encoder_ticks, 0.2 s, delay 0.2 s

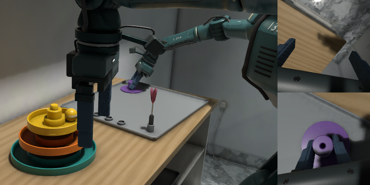R joints 74 68 -102 50 -51 43 -52, 529 -593 27, 48 14 -86, 28 -96 0, 35. L joints -35 125 34 94 118 -83 22, 454 380 276, 0 0 -100, 0 100 0, 110. Torso joints 353. Base. Camera 332 883 511, 10 -94 -33, -99 -13 7
2887,2825,888,2622,1468,2540,1458,35,1652,3469,2438,3115,3387,1105,2302,110,353,0,0,2048

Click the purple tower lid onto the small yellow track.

2936,2852,877,2682,1414,2553,1512,0,1652,3469,2438,3115,3387,1105,2301,110,353,0,0,2048
